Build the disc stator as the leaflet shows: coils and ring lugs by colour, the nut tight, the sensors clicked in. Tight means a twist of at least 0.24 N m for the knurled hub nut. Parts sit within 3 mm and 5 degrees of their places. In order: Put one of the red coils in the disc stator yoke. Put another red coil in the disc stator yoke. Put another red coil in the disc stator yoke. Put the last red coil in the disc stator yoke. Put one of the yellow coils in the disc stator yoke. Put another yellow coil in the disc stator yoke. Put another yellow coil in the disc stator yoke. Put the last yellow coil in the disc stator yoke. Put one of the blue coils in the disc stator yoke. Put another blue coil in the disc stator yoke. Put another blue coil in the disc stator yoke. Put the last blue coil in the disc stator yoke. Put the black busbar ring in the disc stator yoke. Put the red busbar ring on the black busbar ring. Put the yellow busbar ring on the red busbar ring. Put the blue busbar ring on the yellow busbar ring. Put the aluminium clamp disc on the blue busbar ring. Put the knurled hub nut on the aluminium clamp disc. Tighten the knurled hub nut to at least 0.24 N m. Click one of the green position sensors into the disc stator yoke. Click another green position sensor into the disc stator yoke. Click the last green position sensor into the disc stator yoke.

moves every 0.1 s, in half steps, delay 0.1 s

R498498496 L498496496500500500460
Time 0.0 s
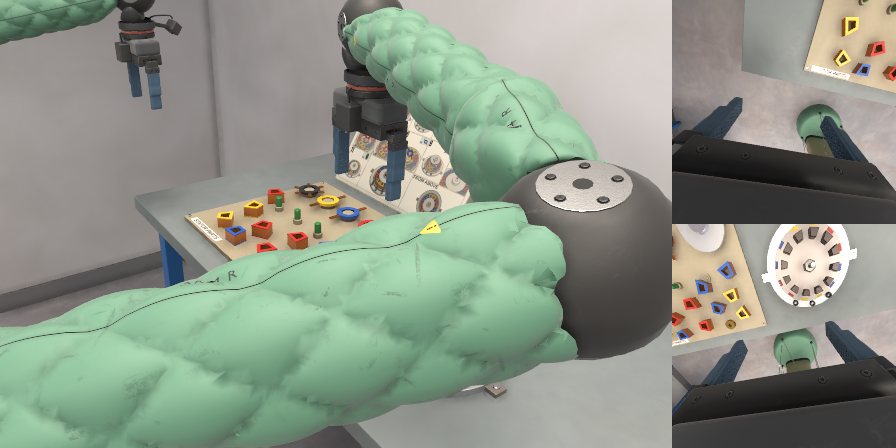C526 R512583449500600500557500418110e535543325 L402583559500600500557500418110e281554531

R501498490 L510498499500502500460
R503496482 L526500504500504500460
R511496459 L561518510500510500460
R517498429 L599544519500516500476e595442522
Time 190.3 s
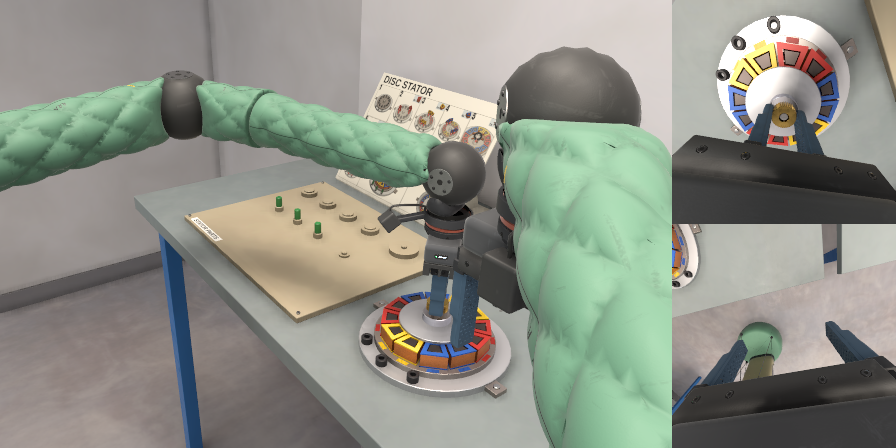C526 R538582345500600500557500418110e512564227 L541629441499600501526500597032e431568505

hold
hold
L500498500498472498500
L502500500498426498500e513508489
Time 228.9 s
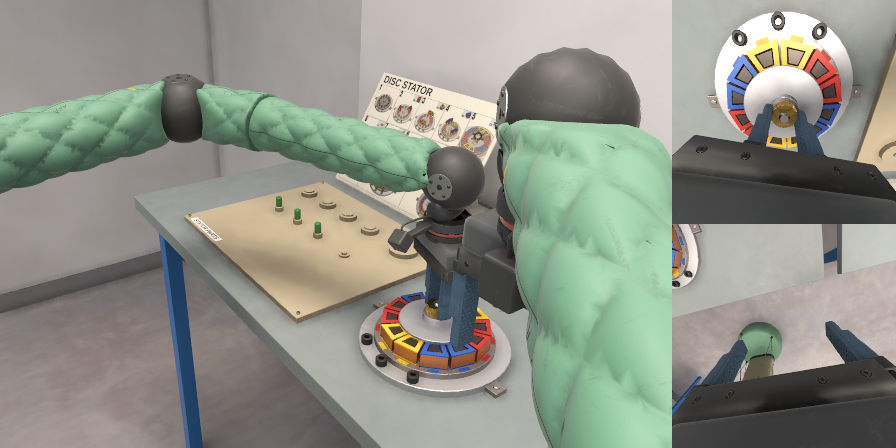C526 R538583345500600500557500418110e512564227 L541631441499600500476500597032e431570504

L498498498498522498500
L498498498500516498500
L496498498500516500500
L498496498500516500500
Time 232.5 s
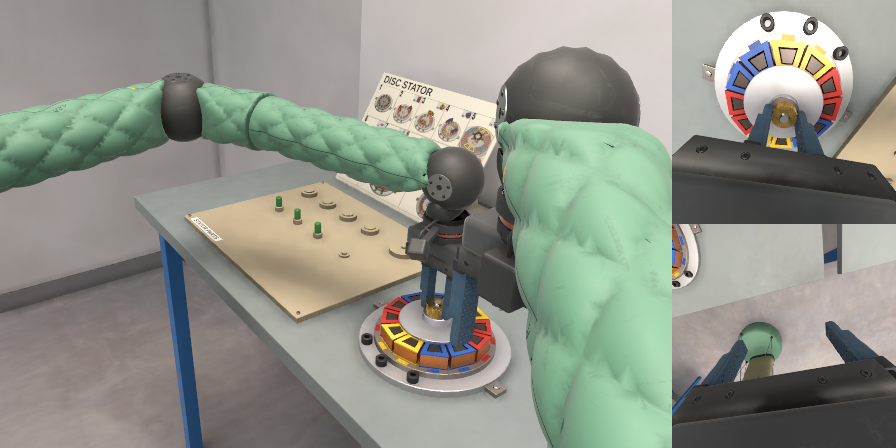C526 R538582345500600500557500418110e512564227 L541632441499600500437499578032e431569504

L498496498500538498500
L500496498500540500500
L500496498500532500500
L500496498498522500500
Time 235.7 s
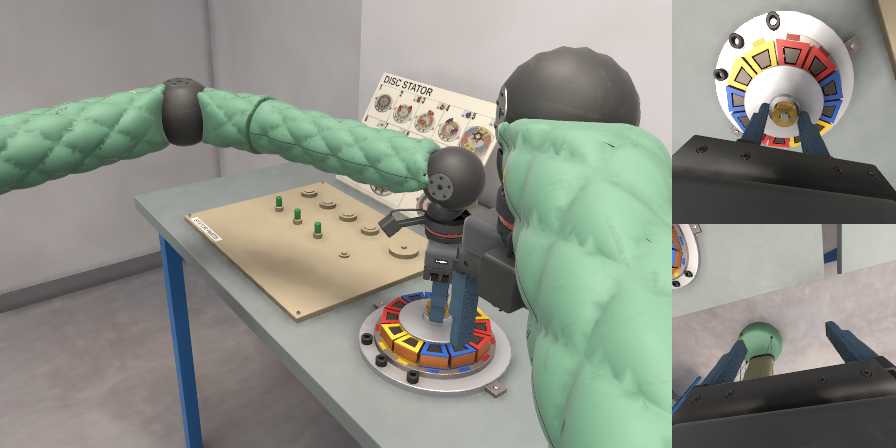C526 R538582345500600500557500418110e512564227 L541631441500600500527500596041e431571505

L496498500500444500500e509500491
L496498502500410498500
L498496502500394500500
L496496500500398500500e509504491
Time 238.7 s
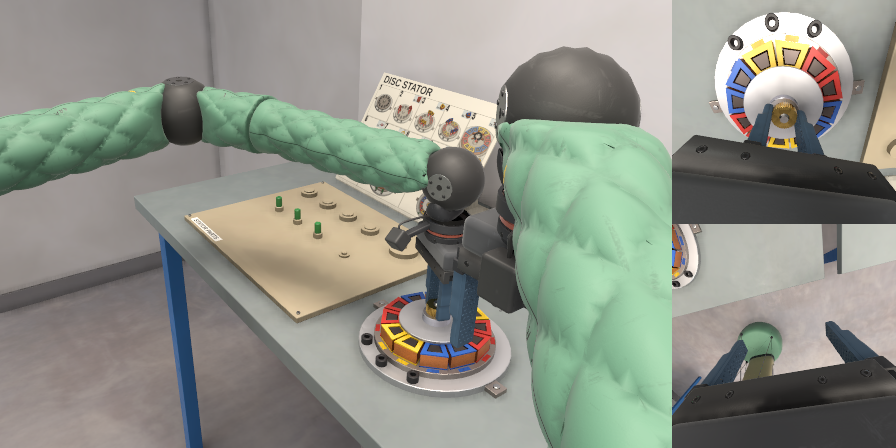C526 R538582345500600500557500418110e512564227 L541632441499600500482500598031e431570504

L498496498500518498500
L498496498500516500500
L498496498500516500500
L498496498498516500500
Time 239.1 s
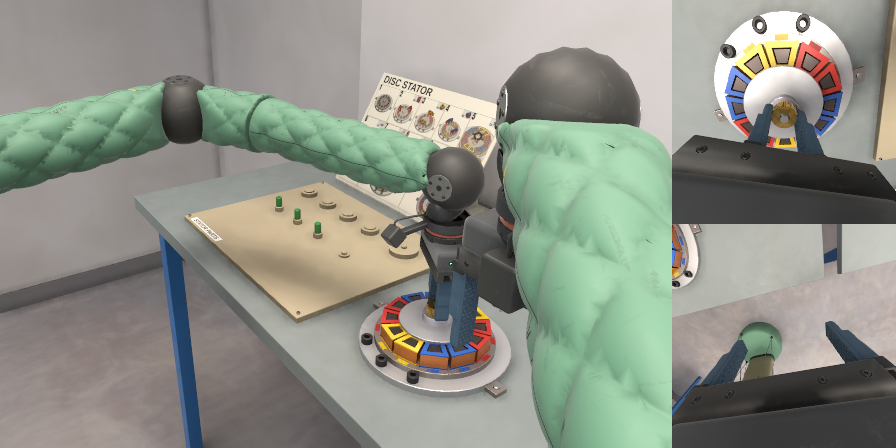C526 R538582345500600500557500418110e512564227 L541632441499600501494499600031e431570504

L498496498498522498500
L498496498500532498500
L498496498500540500500
L498496498500542500500e509506491
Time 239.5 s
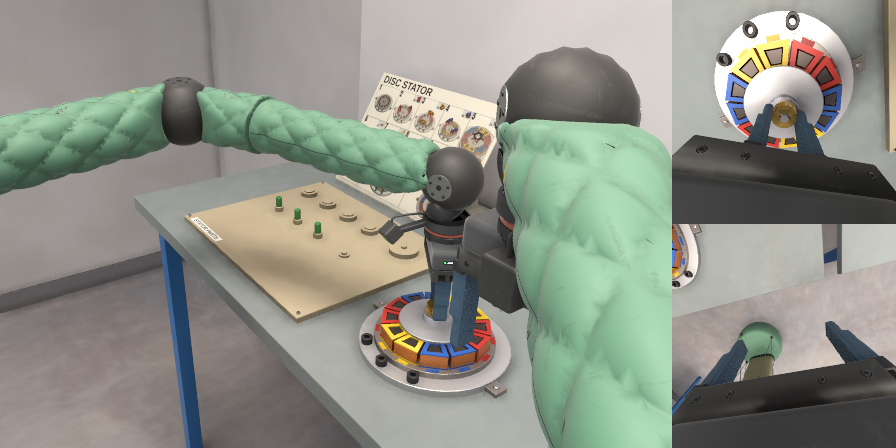C526 R538582345500600500557500418110e512564227 L541632441500600500511500599032e431571505

L498496498500530500500
hold
hold
L496496500500500500500
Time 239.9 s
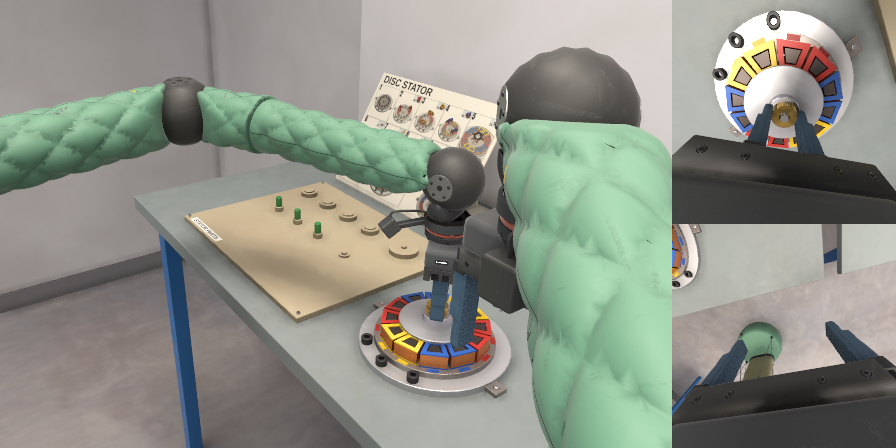C526 R538582345500600500557500418110e512564227 L541632441500600500526500596031e431571505

hold
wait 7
L496496500500500500510
hold
hold
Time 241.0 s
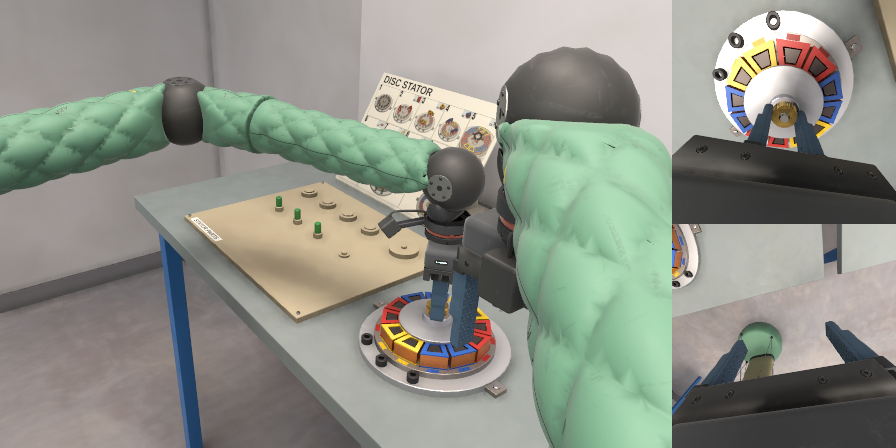C526 R538582345500600500557500418110e512564227 L541632441500600500526500596040e431571505

hold
L498498502500486500500
L498498500500456500500
L498496500500430498500e513504489
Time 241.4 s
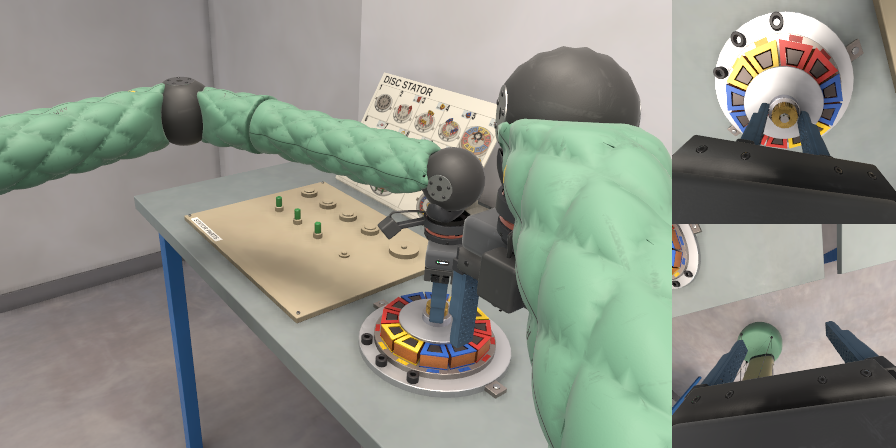C526 R538582345500600500557500418110e512564227 L541632441499600500519500598041e431571505

L498496500500418498500
L498496502500426500500
L498498500500440500500e511504489
L498496500500460500500
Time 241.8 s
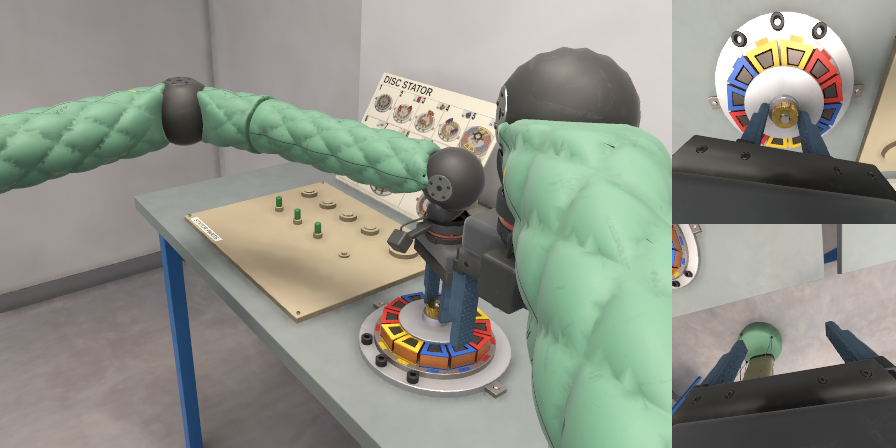C526 R538583345500600500557500418110e512564227 L541632441500600500461500592041e431570505

hold
hold
hold
L496498500500500500460
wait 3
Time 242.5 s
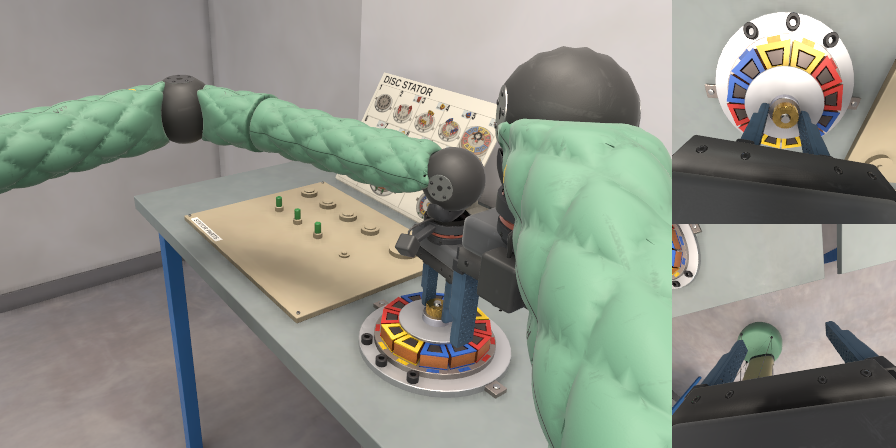C526 R538582345500600500557500418110e512564227 L541632441499600500454500589041e431570504

hold
hold
hold
hold
hold
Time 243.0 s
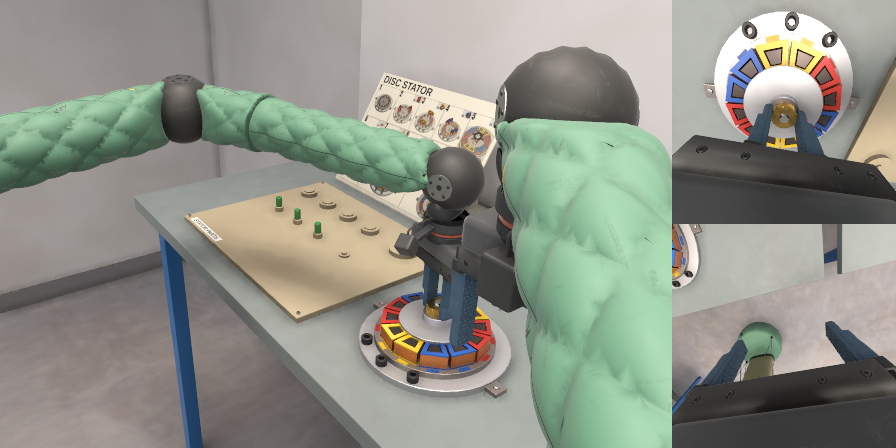C526 R538582345500600500557500418110e512564227 L541632441499600500454499589031e431570505

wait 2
L498496498500506498500
L498496498500512498500
L498496498498514500500
L500496498498514500500
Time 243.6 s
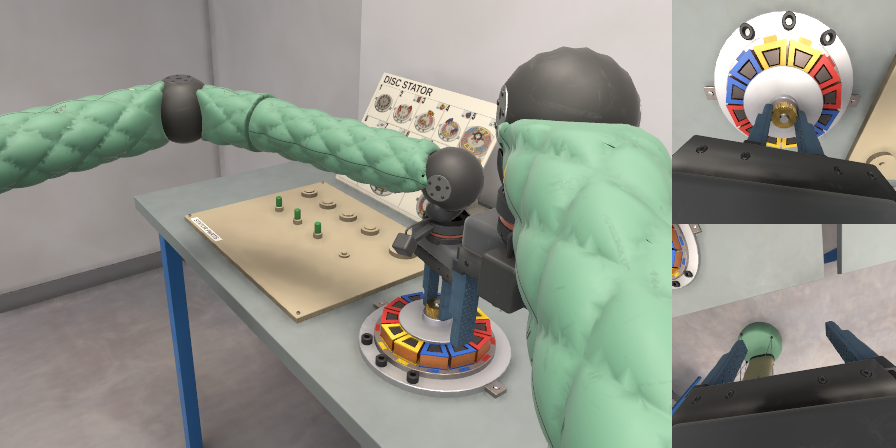C526 R538582345500600500557500418110e512564227 L541632441500600501458499591031e431570505

L500496498500512500500
L500496498500510498500
hold
L498496498500506500500
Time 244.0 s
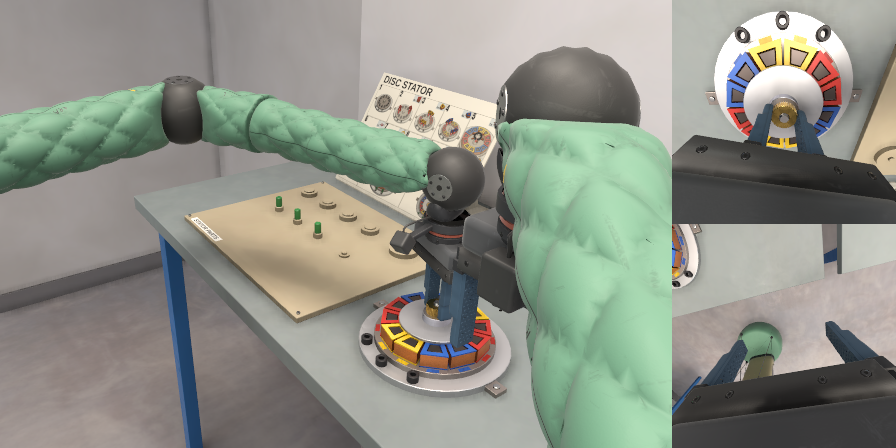C526 R538582345500600500557500418110e512564227 L541632441500600500465500594031e431570505

L498496498500506500500
L498496498498506498500
L498496498498510498500
L498496498500514500500
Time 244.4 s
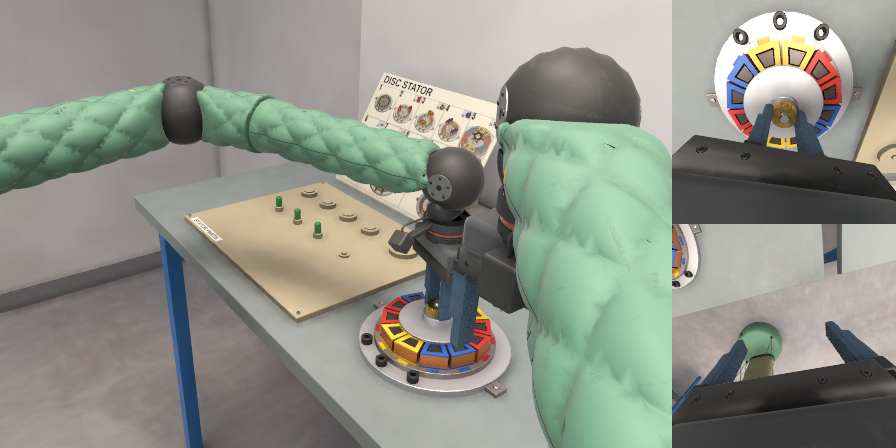C526 R538582345500600500557500418110e512564227 L541632441500600500469500595031e431571505

L498496498500516500500
L498496498500516500500
L500496498500512498500
L500496498500508498500
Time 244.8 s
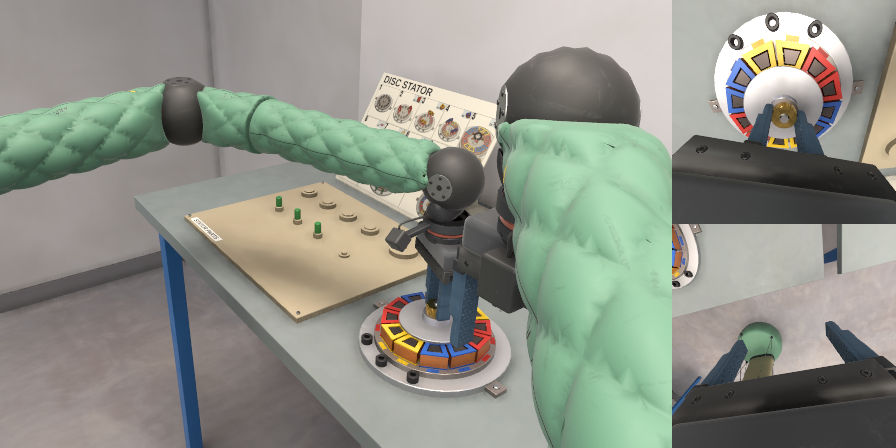C526 R538582345500600500557500418110e512564227 L541632441499600500477499597031e431571505

L496496500500500500500
hold
hold
hold
